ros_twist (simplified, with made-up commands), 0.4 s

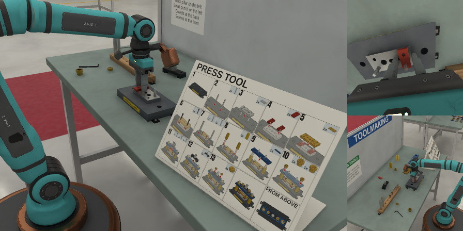R 427 -163 928, 0 0 -100, 40 92 0, 36. Base. Camera -460 -871 1418, 74 47 -48, 54 -84 3

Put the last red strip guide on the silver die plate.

twist: {linear: {x: 0.001, y: -0.001, z: 0.073}, angular: {x: 0.00, y: 0.00, z: 0.00}}
gripper: {position: 0.036}
cmd_vel: {linear: {x: 0.000, y: 0.000}, angular: {z: 0.000}}
